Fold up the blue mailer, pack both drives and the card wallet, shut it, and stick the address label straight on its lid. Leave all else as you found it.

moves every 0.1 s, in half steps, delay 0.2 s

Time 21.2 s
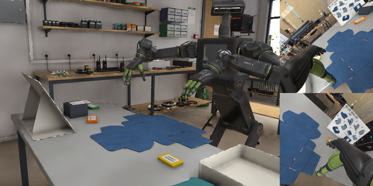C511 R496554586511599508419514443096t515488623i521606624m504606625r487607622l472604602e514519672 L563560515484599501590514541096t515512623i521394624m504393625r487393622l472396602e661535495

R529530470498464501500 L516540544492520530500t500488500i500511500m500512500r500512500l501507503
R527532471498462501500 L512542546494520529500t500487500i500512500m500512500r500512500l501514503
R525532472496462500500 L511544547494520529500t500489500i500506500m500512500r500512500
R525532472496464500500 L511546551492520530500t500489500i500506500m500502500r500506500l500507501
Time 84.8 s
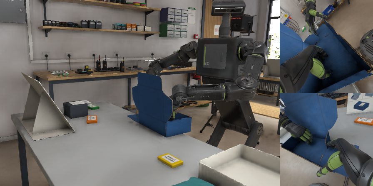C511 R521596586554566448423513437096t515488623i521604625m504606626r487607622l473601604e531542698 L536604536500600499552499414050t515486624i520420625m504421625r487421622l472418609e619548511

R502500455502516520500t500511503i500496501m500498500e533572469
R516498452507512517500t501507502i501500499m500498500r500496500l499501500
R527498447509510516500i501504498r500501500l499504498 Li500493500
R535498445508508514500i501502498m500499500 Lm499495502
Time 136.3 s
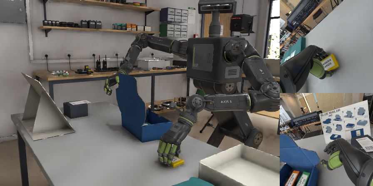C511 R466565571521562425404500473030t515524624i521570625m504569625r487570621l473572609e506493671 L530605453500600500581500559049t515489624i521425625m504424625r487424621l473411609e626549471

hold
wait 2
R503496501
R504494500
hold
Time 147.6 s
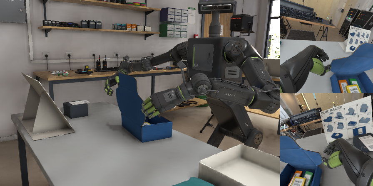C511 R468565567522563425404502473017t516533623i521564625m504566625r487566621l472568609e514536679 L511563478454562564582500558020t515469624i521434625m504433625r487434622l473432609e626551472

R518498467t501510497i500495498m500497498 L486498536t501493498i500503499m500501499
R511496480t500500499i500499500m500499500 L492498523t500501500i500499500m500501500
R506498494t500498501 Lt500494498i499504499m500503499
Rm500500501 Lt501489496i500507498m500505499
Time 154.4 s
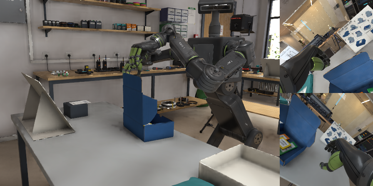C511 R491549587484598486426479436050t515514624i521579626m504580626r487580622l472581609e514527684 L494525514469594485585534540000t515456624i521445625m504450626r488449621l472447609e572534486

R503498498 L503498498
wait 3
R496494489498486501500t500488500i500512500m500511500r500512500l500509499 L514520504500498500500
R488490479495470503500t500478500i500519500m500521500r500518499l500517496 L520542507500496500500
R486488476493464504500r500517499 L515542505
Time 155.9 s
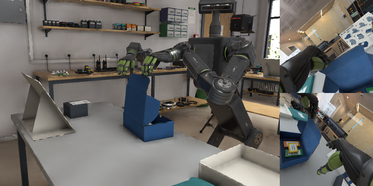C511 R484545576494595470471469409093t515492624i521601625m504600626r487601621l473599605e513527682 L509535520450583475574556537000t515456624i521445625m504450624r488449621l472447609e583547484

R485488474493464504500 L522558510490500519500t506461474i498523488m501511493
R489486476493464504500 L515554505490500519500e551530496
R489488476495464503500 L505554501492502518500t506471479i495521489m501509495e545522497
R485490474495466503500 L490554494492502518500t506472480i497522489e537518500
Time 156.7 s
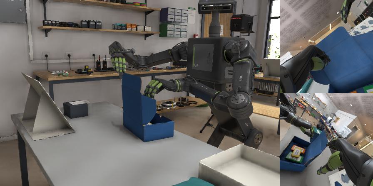C511 R477541564510591461521459411093t515492624i521601625m504600626r487601621l473599605e504533662 L509562521430562465556578528000t516445620i523445625m506453623r488449621l472447609e603561483

L500502500t501497496i497505498m500501500r500499500l500499500
L525486511505500493500t499518507i499490504m499488504r499488503l497489502
L546478520509500483500t498544511i501467506m497466506r499469504l496472502
L555468519510504478500t496563510i503454504m497451504r499458501l499461498
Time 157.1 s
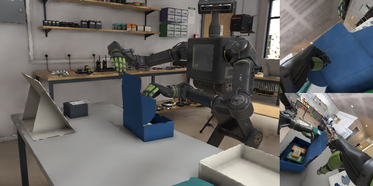C511 R477541564510592461522460411093t515492624i521601625m504600626r487601621l473599605e504533661 L506565519427558464552581526000t514438615i523453623m503454623r488449621l472447610e604562484

L554460510510508473500t497557507i501454500m498457500r501468499l502469495
L551454501513510470500t501535498i498473496m501480498r501484498l503483495e498462469
L544450493513514470500i497489498m503489498r501490497l503491496e498450460
L519446473508520477500t503508499l501494497e513436451
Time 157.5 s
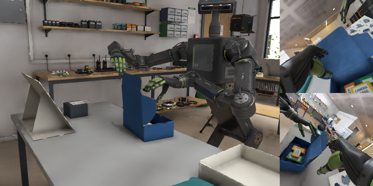C511 R477541564510592461521460411093t515492624i521601625m504600626r487601621l473599605e504533661 L517558522438573472567568530077t511497625i525405627m500406627r487406624l470407608e605560482

L495446455503524485500m502496499e533426444
L486454455501530490500t501500500m501499499
L490468467500534493500l500498499
L494480478501536495500
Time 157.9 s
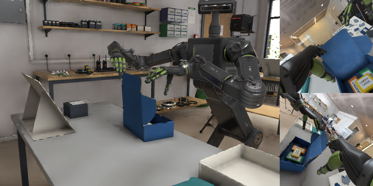C511 R477541564510592461521460411093t515492624i521601625m504600626r487601621l473599605e504533661 L520547516447583484581555521094t514509624i522400626m504399626r487399621l472401605e608547471

L496488484500538496500t501499500i499499499
L497492488500538496500
L497494488500538496500
L495496487500538496500
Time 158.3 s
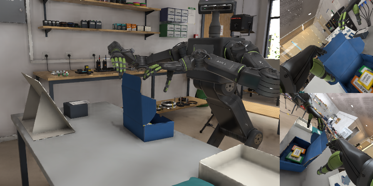C511 R477541564510592461521460411093t515492624i521601625m504600626r487601621l473599605e504533661 L518544512449586498586551497092t514507624i521402627m504399626r487399621l472400605e620534464

L492496486501538495500
L491494484501538495500
R502498499 L490492483500536496500
R510498485 L487492482497536495500
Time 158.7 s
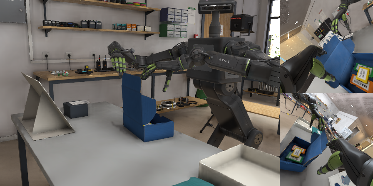C511 R477541564510592461521460411093t515492624i521601625m504600626r487601621l473599605e504533661 L516543509454588512584547472091t515507624i521404627m504399626r487399621l472400604e625526462

R519498468e495496482 L485490481499538494500
R524498461 L484490479499538494500
R523496459 L480488477498538497500
R524498461m501501500 L479488475498538497500
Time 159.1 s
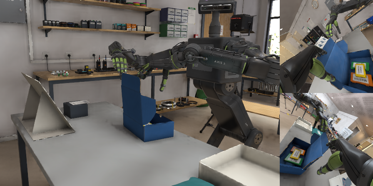C511 R479541559510592461521460411093t515492624i521601625m504600626r487601621l473599605e503532659 L513542505463590523575543449091t515507624i521404627m504399626r488399621l472400604e620523461

R521496465 L479486475500536496500
R515498478 L488490486498522497500
L496496498499508498500r500499501
Rr500500501 Lr500499500
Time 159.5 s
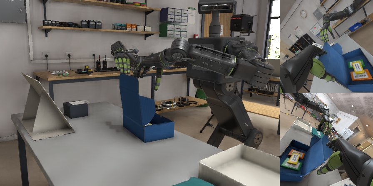C511 R484541551510592461521460411094t515492624i521601625m504601626r487601621l473599605e502533653 L509540500474591531559541431091t515507624i521404627m504399626r488399621l472400604e607525464

hold
hold
hold
R499500503
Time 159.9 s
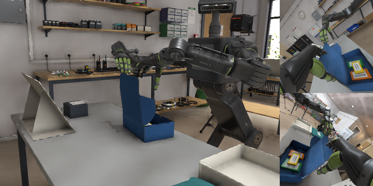C511 R484541550509592461522460411094t515492624i521601625m504601626r487602622l473599605e502533653 L509540500474591531558540430091t515507624i521404627m504399626r488398621l472400604e605525464

L499500503r500501500
hold
hold
Lr500501501
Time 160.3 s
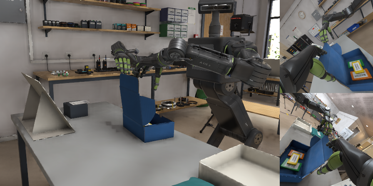C511 R484541551510592461521460411094t515492624i521601625m504601626r487602622l473599605e502533653 L509540500474591531559540430091t515507624i521404627m504399626r488398621l472400604e605525464

hold
R500488504t500498500i500502500m500503500r500501500l499503498 L502484503t500494500i500497498m500504499r500506500l500504502
R498468508 L502458503r500505500
R490466519500506500500 L500448504500494500500t500494500m500505500r500504500l500504502
R481486536500514500500 L495460507500482500500t500494500m500506500r500505500l500504502
R475504549501518502500 L493478511499472498500t500494500m500506500l500504502
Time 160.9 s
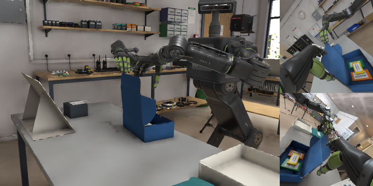C511 R483539551510592461522460411096t515490624i521604625m504603626r487603622l473599605e501532653 L509536500475592531559540430084t515502624i521404627m504402625r488403621l472403606e604524464

R473510553503520501500 L489490513499468498500t500494500i500492498m500505500r500505500l500504502e517480493
R477508541502514499500 L486494512499466498500t500494500m500505500r500505500l500504501
R490504519500506500500 L486494512499464498500t500495500m500505500r500505500l500505501
L488496511499464498500t500495500i500497499m500505500r500505500l500504500
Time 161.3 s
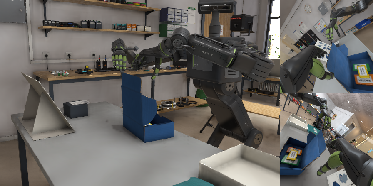C511 R478538560504592461510461408096t515490624i521603625m504603626r487603622l473599605e503531662 L507531502470592526571539441074t515496624i521403627m504409625r488408622l472407608e607520463

L488496511499464498500t500495500m500505500r500505500l500501499
L488494511500464500500t500496500m500505500r500505500l499499499
L487494514500464500500t500496500m500505500r500505500l499497498
L487494514501464497500t500496500m500505500r500505500l499497498
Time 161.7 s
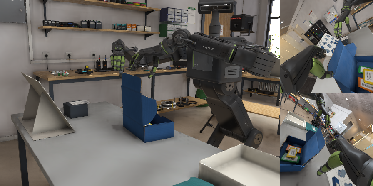C511 R476539563503592461508461408096t515490624i521603625m504603626r487603622l473599605e504531664 L503530504466593516585537463068t515489624i521397625m504415625r488414622l473417611e608515462

L487494514501464497500m500505500r500505500l499497498
L486494512499464498500t500497500m500505500r500505500l499492498
L486494512499464498500t500497500m500504500r500505500
L486494512499464498500t500497500m500504500r500505500
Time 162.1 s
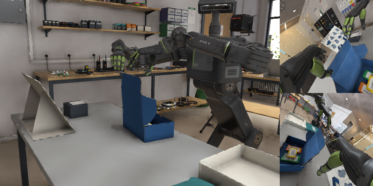C511 R476539563503592461508461408096t515490624i521603625m504603626r487603622l473599605e504531664 L500529506464593507592537487060t515485624i521397625m504421625r488421622l473418611e604513463

L486496512499464498500t500497500m500504500r500505500e451484519
L485496513499464498500t500497500m500504500r500505500e449482520
Re498496501 L484494512499464498500m500504500r500505500e445488525
L485496511499464498500t500503500m500504500r500505500
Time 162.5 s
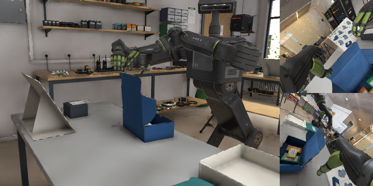C511 R476539563503592461508461408096t515490624i521603625m504603626r487603622l473599605e504531664 L496528508465594496593535513054t515482624i521397625m504427625r488427622l472410609e595511466

L485490511499464498500t500503500m500504500r500505500
L491496508499472498500m500504500r500505500
Lt500502500m500504500r500505500
L503498501m500504500r500505500
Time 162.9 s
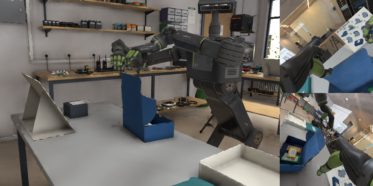C511 R476539563503592461508461408096t515490624i521603625m504603626r487603622l473599605e504530664 L493527510468594487586534538053t515482624i521397625m504432625r488433622l472410609e583509473

Lm500504500r500505500
L503498498500500500500m500504500r500505500
L502498499m500504500r500505500
Lm500504500r500505500
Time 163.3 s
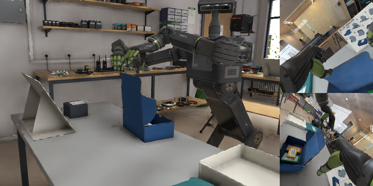C511 R476539563503592461508461408096t515490624i521603625m504603626r487603622l473599605e504530664 L492527511469594485584534542052t515484624i521397625m504437625r488439622l472410609e581508474

Lm500504500r499505500
Lm500504500r499505500
Lm500504500
Lm500505500r500502500
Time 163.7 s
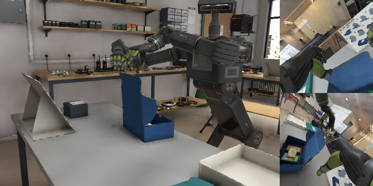C511 R476539563503592461508461408096t515490624i521603625m504603626r487603622l473599605e504530664 L492527511469594485584534542049t515484624i521397625m504442625r488446622l472410609e580508474

L503498501m500505500
Lt500498500i500499500m500499500r500492501
R504496500 L504496500t501487499i500506502m500501499r500477500
Lt500495500i500503500m500502500r500489500l501504500
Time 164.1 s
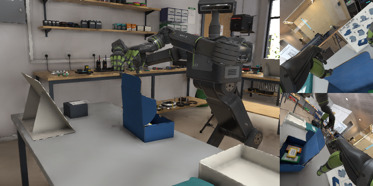C511 R476539563503592461508461408096t515490624i521603625m504603626r487603622l473599605e504530664 L492527511469594485584534542047t515484624i521397625m504447625r487449622l472410609e580508474

Lt500496500i500504500r500507499l501505500
Lt499498500i500502499r500507499l500505500
Li500503499r500507499l500505500
Lt500497500i500504500r500506500l500505500
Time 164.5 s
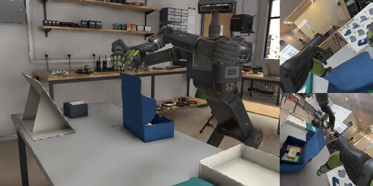C511 R477539563503592461508461408096t515490624i521603625m504603626r487603622l473599605e504530664 L492527511469594485584534542036t515477624i521402626m504449625r487437622l473414609e581508474

Lt500497500i500505500r500505500l500505500
Li500506500r501505500l500505500
Lt500497500l500505500
Lt500502500i501505500l500505500
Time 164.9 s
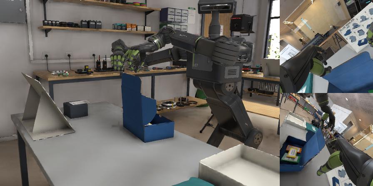C511 R476539563503592461508461408096t515490624i521603625m504603626r487603622l473599605e504530664 L492527511469594485584534542031t515474624i521407625m504449625r487447622l472420609e581508474

Li501506500l500505500
Ll500505500
Li500505500l501505500
Li500505500l501505500
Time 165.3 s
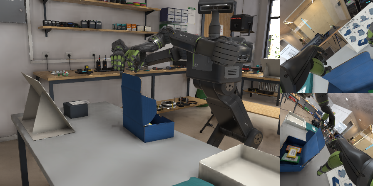C511 R476539563503592461508461408096t515490624i521603625m504603626r487603622l473599605e504530664 L492527511469594485584534542027t515474624i521414625m504449625r488449622l472426609e581508474

Li500505500l500505500
Li500505500l500505500
Li500505500l500505500
Li500505500l500505500
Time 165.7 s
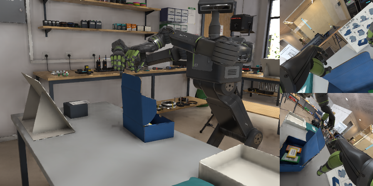C511 R476539563503592461508461408096t515490624i521603625m504603626r487603622l473599605e504530664 L492527511469594485584534542025t515475624i521420625m504449625r488449622l473433609e581508474

Li500505500l500505500
Li500505500l500505500
Li500505500l500505500
Li500505500l500505500
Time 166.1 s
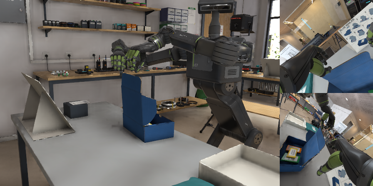C511 R476539563503592461508461408096t515490624i521603625m504603626r487603622l473599605e504530664 L492527511469594485584534542022t515475624i521426625m504449625r488449622l472439609e581508474

Li500505500l500505500
Li500505500
Li500505500
Li500505500
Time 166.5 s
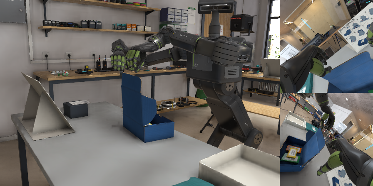C511 R476539563503592461508461408096t515490624i521603625m504603626r487603622l473599605e504530664 L492527511469594485584534542019t515475624i521432625m504449625r488449622l472445609e581508474

Li500505500
Li500505500
Li500505500
Li500505500
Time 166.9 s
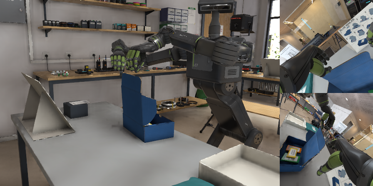C511 R476539563503592461508461408096t515490624i521603625m504603626r487603622l473599605e504530664 L492527511469594485584534542016t515475624i521439625m504449625r488449622l472447609e581508474

Li500505500
Li500505500
Lt500492499i499504499m500501499
Lt502475493i499510495m500506497
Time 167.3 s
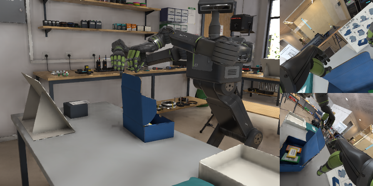C511 R476539563503592461508461408096t515490624i521603625m504603626r487603622l473599605e504530664 L492527511469594485584534542012t515475624i521445626m504449625r488449622l472447609e581508474

Lt500493500i500502500m500500501
Lt500499502
Lt500502503m500497502
L512506505t500497501m500499500
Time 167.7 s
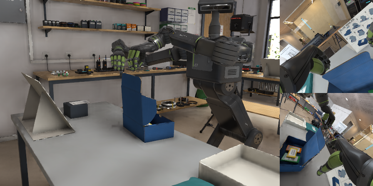C511 R476539563503592461508461408096t515490624i521603625m504603626r487603622l473599605e504530664 L492527511469594485584534542000t515461622i521451624m504453624r488449622l472447609e581508474

L525516511t500494500
L525520511t500494500
L515518505t501493498i500504499m500502499
L505518501t503477490i499513495m500506497
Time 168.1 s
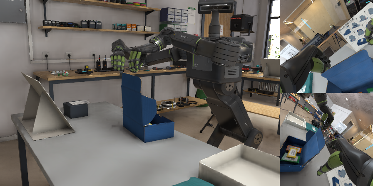C511 R476539563503592461508461408096t515490624i521603625m504603626r487603622l473599605e504530664 L494529512469594485584534542000t515462625i521449626m504450625r488449622l472447609e581509474

R502498499 L500516500t504469484i498518492m501508496
L500510500t503476488i497515493m501506497
Lt502489495i498508496m500502499
Lt501497498i498504498m499500500
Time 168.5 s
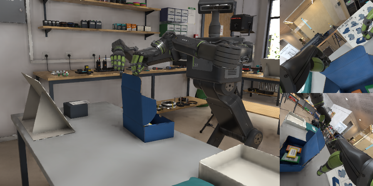C511 R477539563503592461508461408096t515490624i521603625m504603626r487603622l473599605e504530664 L496532512469594485584535542000t515455623i522450626m504452624r488449622l472447609e582511473

Lt500503500i496498500m499499501
Lt500503500i499501500m500499501
L503506501t500504501i500499501m500497502r499498500l500498500
L503504501t500509501i500493501m500491502r499493500l499493500
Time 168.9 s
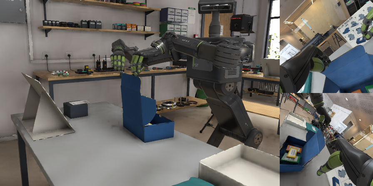C511 R476539563503592461508461408096t515490624i521603625m504603626r487603622l473599605e504530664 L496533513469594485584535542000t514455622i522449625m503451624r488449622l472447609e582511473

L503500501t500513501i501490500m500489501r500489500l500492500
L502498499t500512501i500490500m499489501l501492500
L502492499t500507501i500490499m500490501r500493500l501493500
L503490501i499494499m500495501
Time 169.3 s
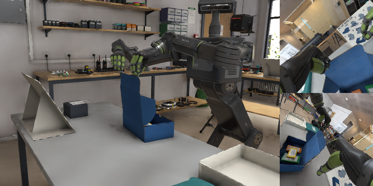C511 R476539563503592461508461408096t515490624i521603625m504603626r487603622l473599605e504530664 L496533513469594485584534542004t514464623i522445627m504444625r487443622l471441609e582511473

L503490501
L503492501t501498500i499501500m500502500r500501500l501500500
L502500499501500495500t501495499i499504499m501502499l500501500
L502514499505500488500t501499501i499502500
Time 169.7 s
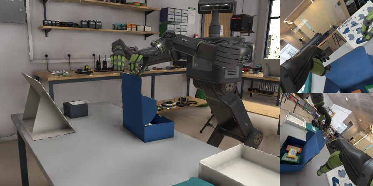C511 R476539563503592461508461408096t515490624i521603625m504603626r487603622l473599605e504530664 L496532513469594485584534542020t514471624i522436625m503436626r487436622l472435609e582511473

L499522498507498484500t501496499i500503499m500502499
L499524498509498483500t501491498i500504499m500503499e493500504
L502516499506500490500t500501500i500499500m500500501
Lm500499501
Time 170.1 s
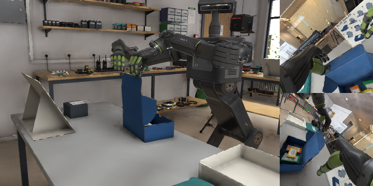C511 R476539563503592461508461408096t515490624i521603625m504603626r487603622l473599605e504530664 L495535513477596488586526544015t515468624i521439625m504438625r487437621l472435609e580511474

hold
L502498499t500498501i500503501m500505500r500505500l500505500
hold
L503498501502500499500t500495500i500505500m500506500r500505500l500505500
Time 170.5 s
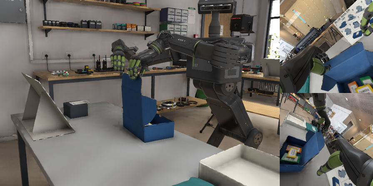C511 R476539563503592461508461408096t515490624i521603625m504603626r487603622l473599605e504530664 L496537513481598490587521544015t515468624i521438625m504438625r487437621l472435609e580511474

L503498501t500495500i500507500m500506500r500505500l500506500
L503498501500500500500t500495500i500507500m500506500r500505500l500505500
Lt500495500i500506500r500505500l501505500
Lt500498499i500503499m500501499r500508500l501507500
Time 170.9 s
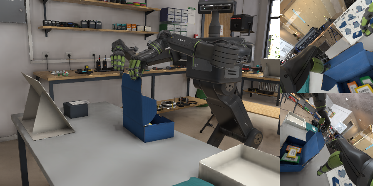C511 R476539563503592461508461408096t515490624i521603625m504603626r487603622l473599605e504530664 L495537513482598491587521544004t515463624i521443626m504445626r487443622l472442609e580511475

Lt501490496i500506497m500503498
Lt502482493i499509496m500504497r501503499
Lt503476490i499507496m500505497r501504498
Li499506497m501503498
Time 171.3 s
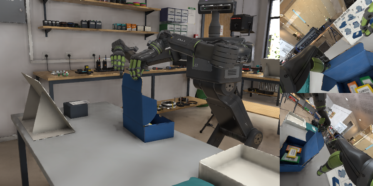C511 R476539563503592461508461408096t515490624i521603625m504603626r487603622l473599605e504530664 L495537513481598490587521544000t515464625i521450626m504448625r487450623l472450610e580511475

Lt503478491i500506497r501503499
Li500506497
Lt502479492i500506497m500503499r501504498
hold
hold
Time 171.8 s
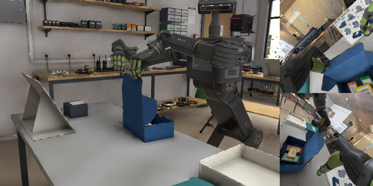C511 R476539563503592461508461408096t515490624i521603625m504603626r487603622l473599605e504530664 L495537513482598490587521544000t515463625i521451625m505449624r487450622l472450610e580511475

L521504509494500513500
L539510517488500523500
L546518520486500529500
L543528519484498532500
L539536517484498532500
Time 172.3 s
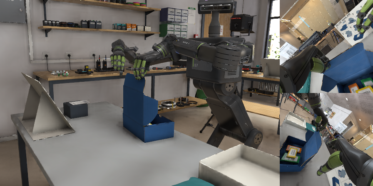C511 R477539563503592461508461408096t515490624i521603625m504603626r487603622l473599605e504530664 L500537515470594485584534542000t515463625i521451625m504449625r487450622l473450610e582513473

L534542515484500532500e514540497
L528548512484500532500e512544500
L524552509484500532500e509550504
L520554507484500532500
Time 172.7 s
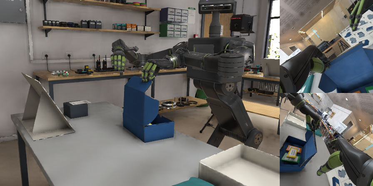C511 R477539563503592461508461408096t515490624i521603625m504603626r487603622l473599605e504530664 L507542518447580473572560536000t515463625i521450625m504449624r487450622l473451609e586520472

L517556506485500530500
L508558502488500523500t503477491i499505497r500502499l500501499
L498560497492500514500e504536511
L491558492499500505500e502524508
